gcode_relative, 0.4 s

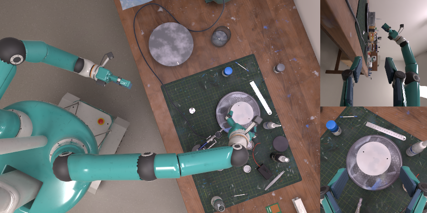R 510 -729 134, 59 -9 -80, -15 -99 0, 96. L 449 -240 61, 7 -100 0, 0 0 100, 46. Camera 352 -440 1149, 7 3 -100, 43 -90 0

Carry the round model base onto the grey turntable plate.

T1 G91 G1 X1.1 Y-0.2 Z-33.3
T2 G91 G1 X-0.3 Y0.3 Z-33.8
